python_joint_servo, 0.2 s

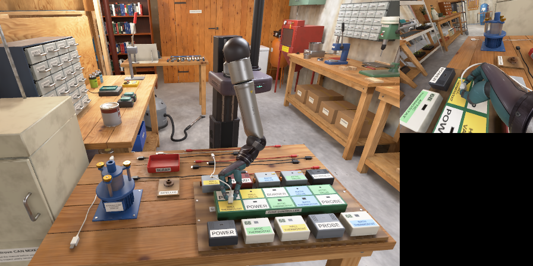R joints 24 80 16 87 -129 58 -150, 611 -229 81, 66 -17 -73, -20 -98 5, 4, tips 16 34 124, 17 60 125, 6 45 63, -10 43 57, -22 42 51. Torso joints 906. Base. Camera 1221 -490 670, -87 21 -45, 25 97 -1
arm.servo_j([0.415, 1.391, 0.282, 1.523, -2.244, 1.021, -2.610])
arm.gripper.move(0.004)
arm.move_thumb(0.016, 0.034, 0.124)
arm.move_index(0.017, 0.060, 0.125)
arm.move_middle(0.006, 0.045, 0.063)
arm.move_ring(-0.010, 0.043, 0.057)
arm.move_little(-0.022, 0.042, 0.051)
torso.move(0.906)
base.move(0.000, 0.000, 0.000)

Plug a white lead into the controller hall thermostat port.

arm.servo_j([0.400, 1.431, 0.290, 1.476, -2.196, 1.042, -2.619])
arm.gripper.move(0.000)
arm.move_thumb(0.020, 0.068, 0.107)
arm.move_index(0.023, 0.026, 0.106)
arm.move_middle(0.006, 0.044, 0.063)
arm.move_ring(-0.010, 0.043, 0.056)
arm.move_little(-0.021, 0.041, 0.051)
